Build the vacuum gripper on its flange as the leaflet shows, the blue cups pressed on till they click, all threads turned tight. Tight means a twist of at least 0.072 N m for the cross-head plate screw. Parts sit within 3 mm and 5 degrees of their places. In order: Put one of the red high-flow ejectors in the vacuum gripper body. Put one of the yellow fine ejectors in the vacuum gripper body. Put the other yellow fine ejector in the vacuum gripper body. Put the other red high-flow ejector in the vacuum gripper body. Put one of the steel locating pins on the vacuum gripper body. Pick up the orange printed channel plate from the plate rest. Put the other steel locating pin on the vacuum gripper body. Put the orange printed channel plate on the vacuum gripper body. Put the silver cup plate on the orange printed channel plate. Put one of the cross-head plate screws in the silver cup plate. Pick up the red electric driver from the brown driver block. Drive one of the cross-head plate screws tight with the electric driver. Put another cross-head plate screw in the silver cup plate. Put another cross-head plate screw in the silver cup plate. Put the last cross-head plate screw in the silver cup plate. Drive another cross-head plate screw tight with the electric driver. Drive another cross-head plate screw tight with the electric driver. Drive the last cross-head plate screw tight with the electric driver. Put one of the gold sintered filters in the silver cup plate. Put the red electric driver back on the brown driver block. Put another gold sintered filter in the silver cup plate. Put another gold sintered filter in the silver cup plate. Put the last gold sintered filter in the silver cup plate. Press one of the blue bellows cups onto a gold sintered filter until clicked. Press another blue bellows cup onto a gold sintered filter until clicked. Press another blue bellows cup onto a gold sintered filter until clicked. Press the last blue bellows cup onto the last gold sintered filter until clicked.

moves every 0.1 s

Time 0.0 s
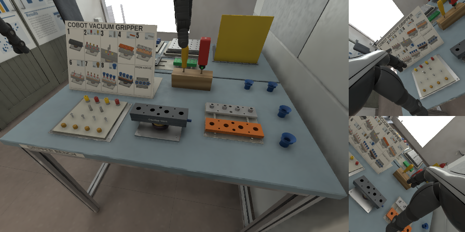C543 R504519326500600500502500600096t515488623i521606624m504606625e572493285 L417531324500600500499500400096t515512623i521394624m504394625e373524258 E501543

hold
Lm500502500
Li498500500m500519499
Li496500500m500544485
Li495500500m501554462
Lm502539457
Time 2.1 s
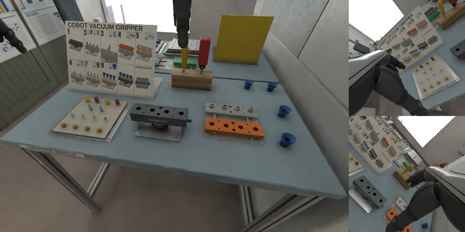C543 R504519326500600500502500600096t515488623i524605624m506606625e572493285 L417531324500600500499500400072t515512623i515394624m506456575e372524259 E501543

B527511502
B538515502
B547518503
B553521503
B556522503
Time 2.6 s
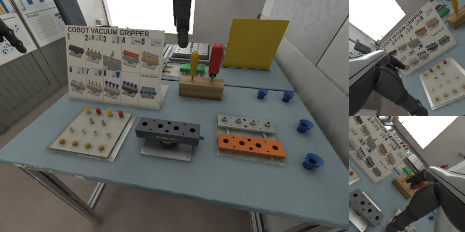C543 R504519326500600500502500600096t515488623i524605624m506606625e572493285 L417531324500600500499500400072t515512623i515394624m506456575e372524259 E501543

B554521503
B549519503
B540515503
B530511502
B517507501
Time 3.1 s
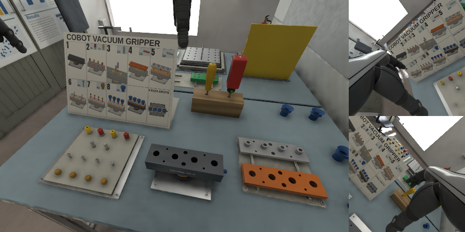C543 R504519326500600500502500600096t515488623i524605624m506606625e572492284 L417531323500600500499500400072t515512623i515394624m506456575e373524258 E501543

hold
hold
hold
hold
hold
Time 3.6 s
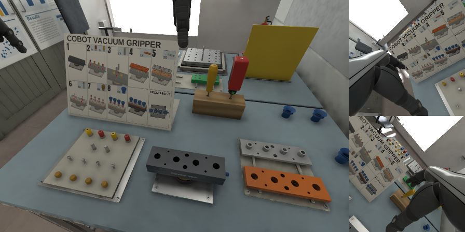C543 R504519326500600500502500600096t515488623i524605624m506606625e572493285 L417531324500600500499500400072t515512623i515394624m506456575e372524258 E501543

hold
hold
hold
hold
R500499500 L500499500
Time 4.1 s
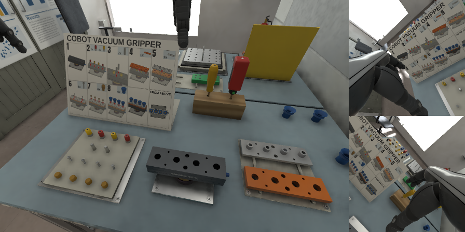C543 R504519326500600500502500600096t515488623i524605624m506606625e572493285 L417531324500600500499500400072t515512623i515394624m506456575e373524258 E501543

R500496499e500498500 L500496499e501499502
R500491499e499494499 L500491499e501496503
R500486499e499489498 L500487499e502492502
R500482499e499485497 L500482499e502487501
R500478499e498481496 L500478499e503483501
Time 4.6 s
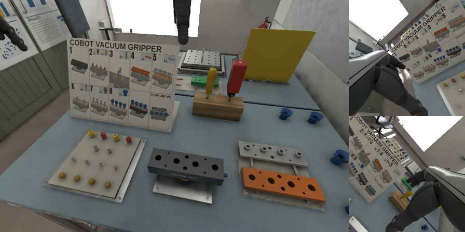C543 R504518328500600500502500600096t515488623i524605624m506606625e571493286 L417530325500600500499500400072t515512623i515394624m506456575e373526262 E501543

R500475499e497479495 L500475499e504481502
R500473499501500500500e497479494 L500473500e504480503
R500477500e497481495 L500476500501500500500e504482502
R500481501e498483496 L500481500e502484500
R500483501e499483497 L500483500e502484500
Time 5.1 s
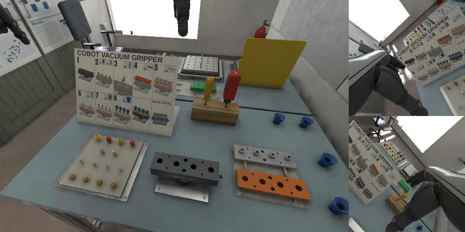C543 R504516332500600501502499600096t515488623i524605624m506606625e570494288 L417529329500600501499501400072t515512623i515394624m506456575e375527267 E501543

R500481500e499481496 L501481500e503482500
R500480500e499481496 L501481500e503481500
R500480500e498481496 L500479500e503481500
R500482500e499482497 L499482501e502482500
R500481500e499481497 L500481501e502482500
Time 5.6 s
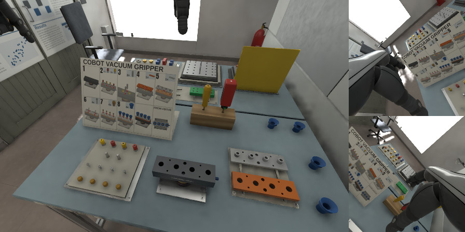C543 R504517336500600501502499600096t515488623i524605624m506606625e569495289 L417529333500600501499501400072t515512623i515394624m506456575e377528270 E501543

R500478500e498480497 L500479500e503480501
R500479500e498480497 L500479500e503480500
R500481500e499480497 L500481500e502481500
R500480501e498480497 L500480500e502481500
R500480501e498481497 L500480500e502481501
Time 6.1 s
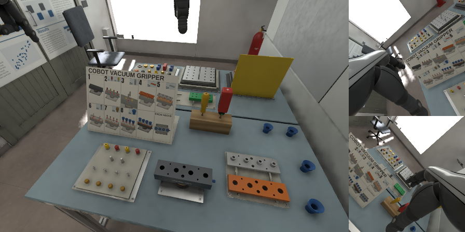C543 R504517339500600501502499600096t515488623i524605624m506606625e568495291 L417529336500600501499501400072t515512623i515394624m506456575e378529273 E501543

R500482500e498482498 L500481500e502482501
R500481500e499481498 L500481501e503483501
R500479500e498479497 L500479501e503481502
R500481500e499481498 L500481500499500500500e502482501
R500481500499500500500e499482499 L500482500e502482501
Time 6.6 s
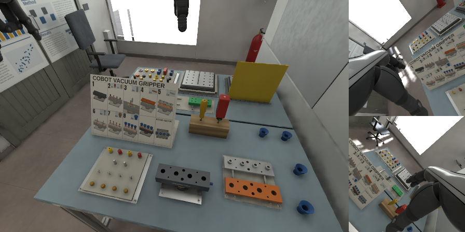C543 R504517341500600501502499600096t515488623i524605624m506606625e568496292 L417529338500600500499500400072t515512623i515394624m506456575e379530276 E501543

R500480501e498480498 L500480501e502482501
R500480501e499480498 L500480501e503482502
R500480500e499480498 L500480500e503483502
R500481500e500481499 L500481500e502484501
R500485500e501482500 L500485500e501486500
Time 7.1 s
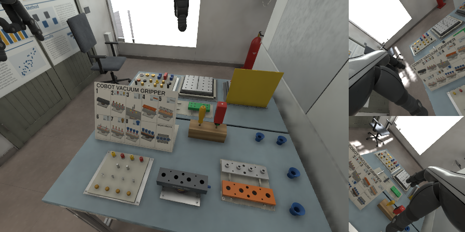C543 R504518343500600500502500600096t515488623i524605624m506606625e567497293 L417530340500600500499500400072t515512623i515394624m506456575e381532279 E501543

R500490501e502487500 L500490500e501490501
R500495501e501494500 L500495501e502497502
Le502501503
hold
hold
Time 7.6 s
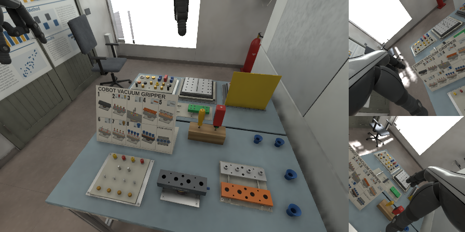C543 R504520344500600500502500600096t515488623i524605624m506606625e567497293 L418532341500600500499500400072t515512623i515394624m506456575e381534280 E501543

hold
hold
E492506
E470521
E444539
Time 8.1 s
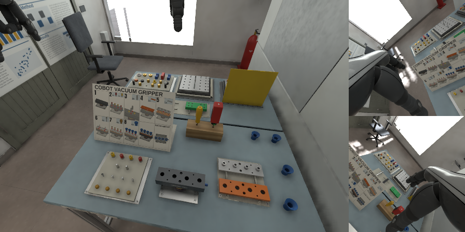C545 R500519344500600500498500600096t515488623i524605624m506606625e565497296 L413531338500600500502500400072t515512623i515394624m506456575e379534275 E499545

E430549
E439543
hold
hold
hold
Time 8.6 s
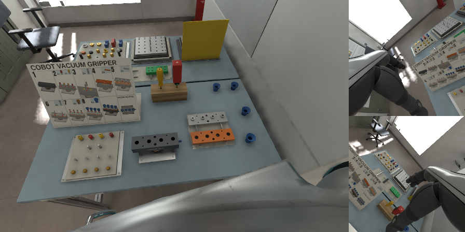C556 R469515342500600500471500596096t515488623i524605624m506606625e545493314 L387528313500600500529500404072t515512623i515394624m506456575e372530244 E483556

hold
hold
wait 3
R498502498499499501500
R494506495496498503500
R489510492492497506500
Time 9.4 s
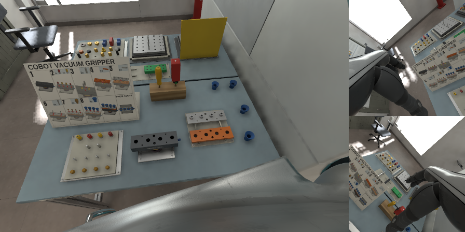C556 R468516342499600499469501595096t515488623i524605624m506606625e544494315 L387528312500600500530500405072t515512623i515394624m506456575e372530243 E483556

R484514487489496509500
R480517482486495511500
R478518476482495514500e502517511
R476517471478495516500e504520512
R475513466473495518500e503525513
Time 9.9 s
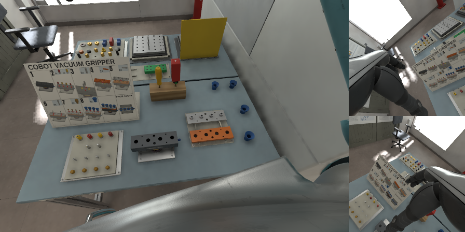C556 R456525329478592468458520589096t515488623i524605624m506606625e545503320 L387528313500600500530500405072t515512623i515394624m506456575e372530243 E483556

R476508461469496520500e503531514
R478501459464497521500e505535514
R482491459459498522500e507538513
R487481462455500522500
R494471469450502521500
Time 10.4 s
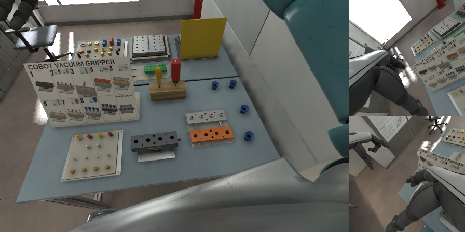C556 R444521306454538420440553560096t515488623i524605624m506606625e548521327 L387528312500600500530500405072t515512623i515394624m506456575e372530243 E483556

R501463479445502519500e508548507
R508460494442502517500e511551503
R515461509439502515500e512553500
R520467524437502513500e514555496
R525477539435501511500e514557491
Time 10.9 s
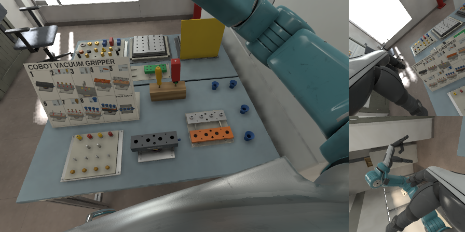C556 R449497306452438437423564495096t515488623i524605624m506606625e554548328 L387528312500600500530500405072t515512623i515394624m506456575e372530243 E483556

R528488552434501509500e516557486
R531505562433500507500e517556481
R533522567432499506500e519554476
R533540567432498506500e520551472
R533558562432498505500
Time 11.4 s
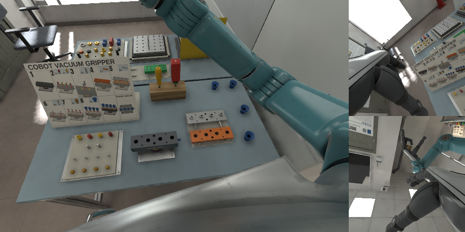C556 R466502342462417540418510443096t515488623i524605624m506606625e564575318 L387528313500600500530500405072t515512623i515394624m506456575e372530243 E483556

R531574553433497504500
R531585540434497504500
R529594524436497502500
R529603511438499500500e524528458
R534610506440505499500e522524457
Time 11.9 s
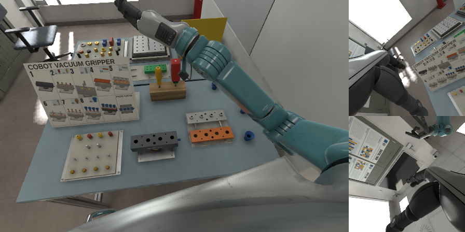C556 R482552362461505592421446469096t515488623i524605624m506606625e577594298 L387528312500600500530500405072t515512623i515394624m506456575e372530243 E483556

R539606503444512499500e521518461
R544595499450517501500e520512466
R546584493455520503500e518508468
R547575488459522503500e517506470
R547566483464524503500e515504473
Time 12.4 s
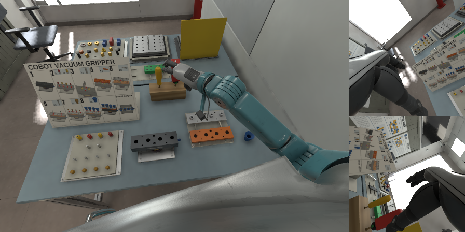C556 R506604359482578560427449545096t515488623i524605624m506606625e588601279 L387528313500600500530500405072t515512623i515394624m506456575e372530243 E483556

R546559480468525503500e515502475
R544551478472525502500e513500477
R541544478476524501500e512499479
R538536478480522500500e510498482
R534530479483520500500e509498484
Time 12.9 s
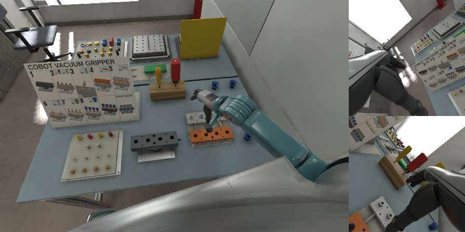C556 R530631346496598520459480589096t515488623i524605624m506606625e595601267 L387528313500600500530500405072t515512623i515394624m506456575e372530243 E483556

R530524481486518499500e508498487
R525519483489516499500e506498490
R520514487492513499500e505498492
R514510490495509499500e503498494
R509506493497506499500e502499496
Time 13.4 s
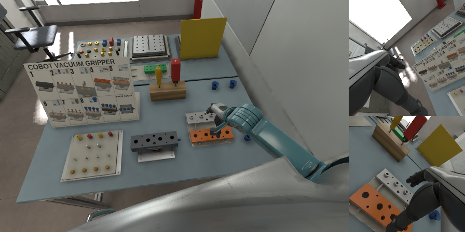C556 R542641337499600502485498599096t515488623i524605624m506606625e599599261 L387528312500600500530500405072t515512623i515394624m506456575e372530243 E483556

R504503497498503499500
hold
hold
hold
R500514500t500505501i500492501m500494500 L506516503500501500500t500495501i500505501e497504493
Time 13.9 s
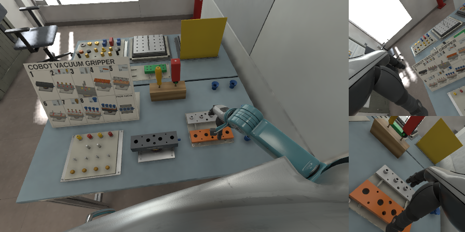C556 R543642336500600500488500599096t515488623i524605624m506606625e599599260 L387528312500600500530500405072t515512623i515394624m506456575e372530243 E483556

R500529500t500511501m500489500 L512534506t500489502i500510502e495509488
R500534499t500508501i500493500m500490500 L515546508500502500500t500488501i500512501
R500530500t500506500i500496500m500495500 L516549509500502500500t500488500i500513500
R500518500t500504500 L517551509500502500500t500490500i500511500
R500507500t500510501i500494501m500496500 L517551509500502500500t500489500i500512500
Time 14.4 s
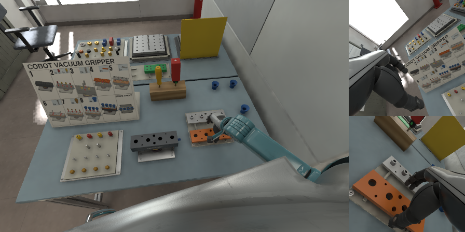C556 R543655336500600500487500599081t515499624i524595625m506595625e596601258 L395550317500600500527500404046t515495625i516413625m506456575e370538238 E483556

Rt499500500i500499500m500499500 L517551509500503500500t500488500i500512500
Rt500497500 L517551510t500490500i500512500
L517551510501502499500t500491500i500512500
L517551509501502500500t500491500i500505500
L517551509500502500500t500491500i500506500
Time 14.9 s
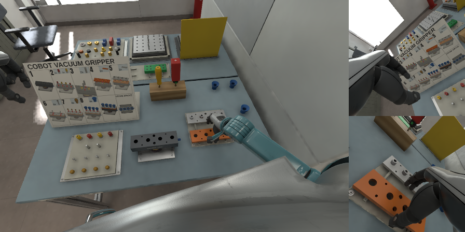C556 R543655336500600500487500599080t515499625i524594625m506594625e596601258 L404578322500600500523500403022t515480625i516430626m506456575e371549238 E483556

L517551509500502500500t500497499i500506499m500500499
R500500500 L517552509500503500500t501485496i502520495m500500497
L517551509t500497500i500501500m500500501
L517551510501502500500t500491498i500506498m500500499
L517551510501502500500t499504501i498491502m500500501
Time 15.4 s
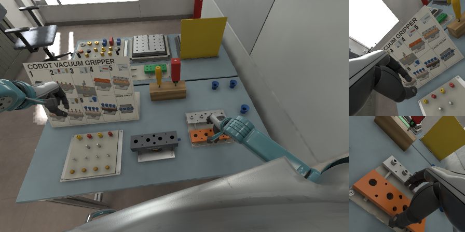C556 R543655336500600500487500599080t515499625i524594625m506594625e596601258 L413605327500600500519500402006t516469623i516440624m506456574e376562243 E483556

L517551509500502500500
L517551509500502500500i499493502m500500501
L517551509501502500500t500502501
L517551509501502500500i500499500e519521508
L516551509501502500500
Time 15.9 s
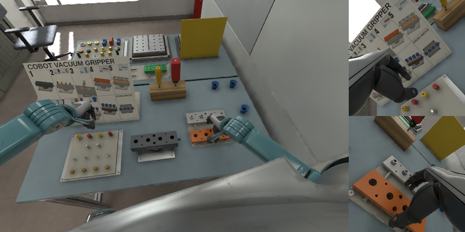C556 R543656336500600500487500599080t515499625i524594625m506594625e596601258 L422633332500600500515500401013t515473624i515434626m506456574e385576247 E483556

L514550508500502500500
L510546505
L505537504501501500500
L502526501
L500516500
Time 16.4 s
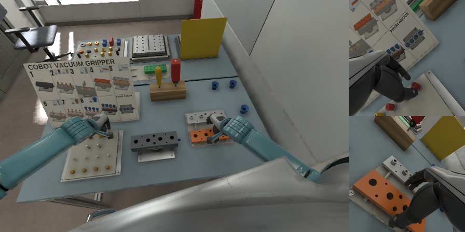C556 R543656336500600500487500599080t515499625i524594625m506594625e596602257 L427654334500600500513500401013t515473624i515434625m506456574e395585250 E483556

L500508500
hold
hold
hold
L499500500t500494500i500505500
L499501500
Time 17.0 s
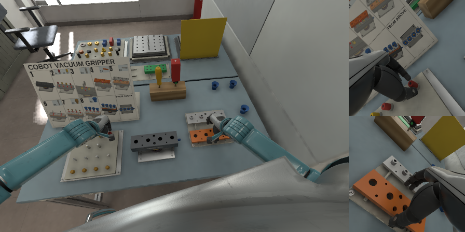C556 R543656336500600500487500599080t515499625i524594625m506594625e596602258 L427657334500600500513500401009t515470625i515436625m506456574e395586249 E483556

Lt500495500i500505500
Lt500495500i501505500
Lt500499500i500501500
Lt501496498i501504498m500500499
Lm500500497
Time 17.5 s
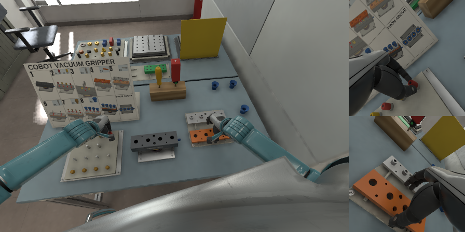C556 R543656336500600500487500599080t515499625i524594625m506594625e596602258 L427657334500600500513500401004t515467624i516440625m506456574e395586249 E483556

L500498500t501494499i501506499
L501486500t500494499m500500497
L502473500m500500497
L511464499m500500497e491488504
L522461498m500500497e495489508
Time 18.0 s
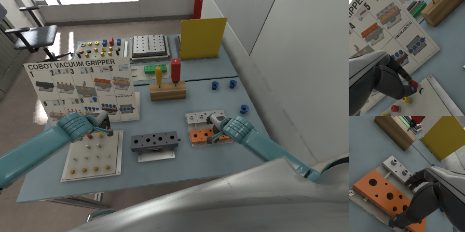C556 R543656336500600500487500599080t515499625i524594625m506594625e596602258 L430645334500600501513501401004t515466624i516440626m506456569e393583250 E483556

L532466496
L540475494m500500498
L545483494
L548488494
L549494493
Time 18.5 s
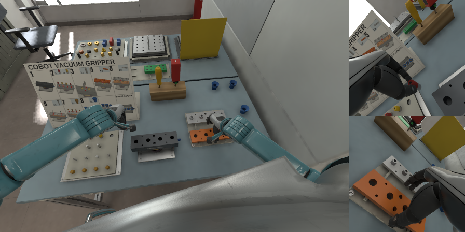C556 R543656336500600500487500599080t515499625i524594625m506594625e596602258 L453635331500600500513500401004t515466624i516440626m506456566e399585256 E483556

L550498493e530509517
L549500493e532508517
L549500494e534509516
L549501493e537509514
L549501493
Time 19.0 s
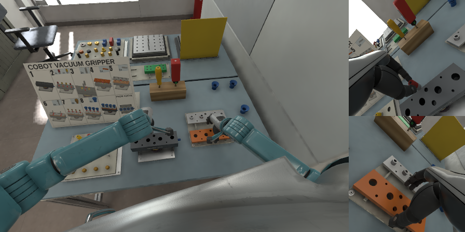C556 R543656336500600500487500599080t515499625i524594625m506594625e596602258 L479634327500600500513500401004t515466624i516440626m506456566e417590265 E483556

L548500493
L545501494
L535505496
L523508497
L511506498
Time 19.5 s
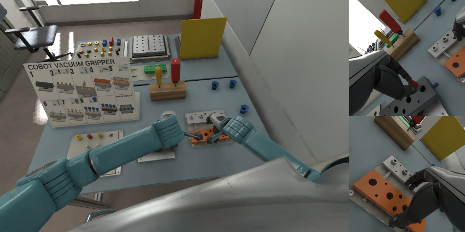C556 R543656336500600500487500599080t515499625i524594625m506594625e596602258 L497637325500600500513500401004t515466624i516440626m506456566e434592268 E483556

hold
hold
hold
L499501501
L498503501
L499504500
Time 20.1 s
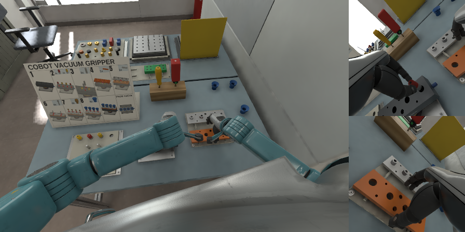C556 R543656336500600500487500599080t515499625i524594625m506594625e596602258 L497638325500600500513500401004t515466624i516440626m506456566e435593267 E483556

L500504500
L500504500t502494499
L500504500
L500504500
L500504499e500498502
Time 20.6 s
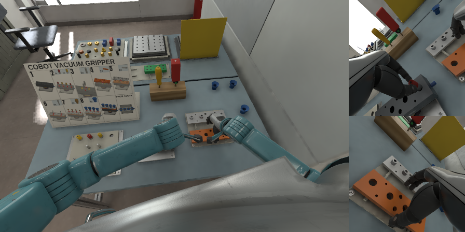C556 R543656336500600500487500599080t515499625i524594625m506594625e596602258 L497640325500600500513500401004t516466625i516440626m506456566e435593267 E483556

L500505499
L500506499
L500507499
L500508500
L500509500
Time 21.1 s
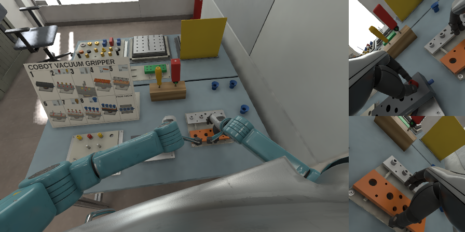C556 R543656336500600500487500599080t515499625i524594625m506594625e596602258 L497644325500600500513500401004t516466625i516440626m506456566e435594266 E483556

L500508500
L500505500
Lt500494498i501506498
hold
hold
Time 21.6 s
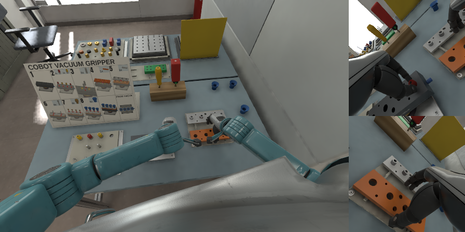C556 R543656336500600500487500599080t515499625i524594625m506594625e596602258 L497646325500600500513500401003t516466625i516440626m506456566e435594266 E483556

L500500500t500496499i500505499
L500501500t500499500i500502500
Lt500501500i500499500
Lt500501500
Lt500501500i500498500
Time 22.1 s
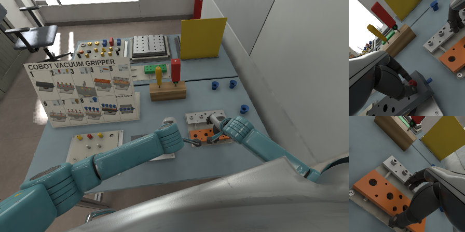C556 R543656336500600500487500599080t515499625i524594625m506594625e596602258 L497646325500600500513500401006t516468625i516439626m507456566e435594266 E483556

L500500500t501502500i500497500
L500498500t500506500i499493500m500500501
L499494500m500500502
L493484501t499503500i499497500m500500502
L485478502m500500502
